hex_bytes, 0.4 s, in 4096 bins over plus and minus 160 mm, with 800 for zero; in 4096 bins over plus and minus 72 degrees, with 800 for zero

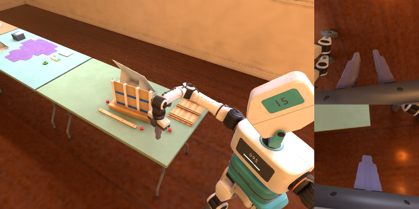R 11 970 813, -1 100 0, 67 1 -75, 0. L 370 972 100, 0 100 0, -64 0 -77, 32. Base. Camera 1334, 0 66 75, 100 -1 0

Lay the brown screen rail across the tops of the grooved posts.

800800800800800800FFF800800800800800800C07E307636BF
